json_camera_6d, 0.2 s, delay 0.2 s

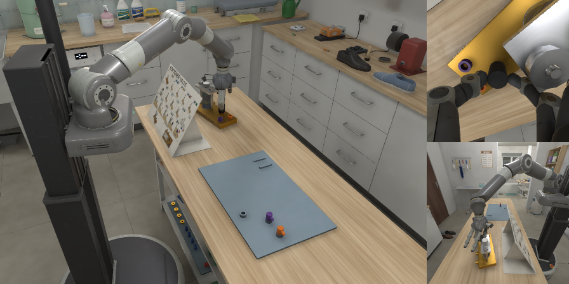R 45 -195 1781, 0 82 57, 11 -56 82, 31, tips 0 -28 176, 30 119 162, 0 26 178, -30 125 157. Base. Camera 936, 0 -82 -57
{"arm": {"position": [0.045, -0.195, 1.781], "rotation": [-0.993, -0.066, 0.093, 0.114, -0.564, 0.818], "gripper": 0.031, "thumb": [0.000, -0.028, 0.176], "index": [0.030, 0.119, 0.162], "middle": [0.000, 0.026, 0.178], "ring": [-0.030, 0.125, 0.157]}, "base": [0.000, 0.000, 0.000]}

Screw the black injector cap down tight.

{"arm": {"position": [0.044, -0.195, 1.782], "rotation": [-0.932, -0.208, 0.298, 0.363, -0.529, 0.767], "gripper": 0.014, "thumb": [0.000, -0.020, 0.173], "index": [0.030, 0.112, 0.167], "middle": [0.000, 0.011, 0.173], "ring": [-0.030, 0.114, 0.165]}, "base": [0.000, 0.000, 0.000]}
